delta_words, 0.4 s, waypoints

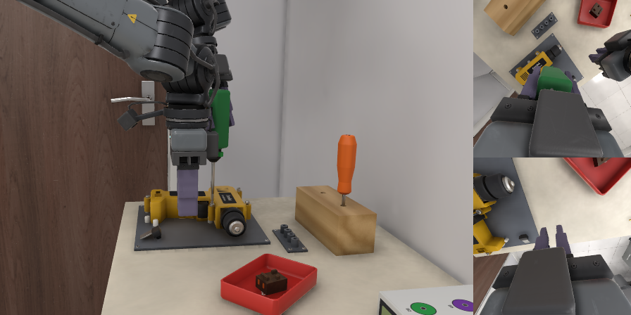R -72 207 663, 0 100 0, 18 0 -98, 18. L -34 95 814, 26 94 -21, -62 0 -78, 46. Base. Camera 297, 0 19 98, 100 -2 0

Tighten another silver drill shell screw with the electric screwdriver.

R left 1 L right 12 up 17 away 2 ccw 2 close 9 B500500500
